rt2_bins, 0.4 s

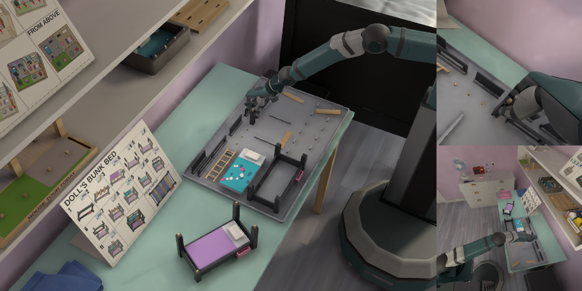R 269 -706 72, 17 1 -98, 3 -100 0, 5, tips 15 33 125, 15 61 126, 6 44 74. Base. Camera 1568 -51 1508, -56 -36 -75, -53 85 -1

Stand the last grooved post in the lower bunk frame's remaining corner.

0 128 128 139 128 128 128 255 128 134 125 128 122 125 128 128 125 128 128 128
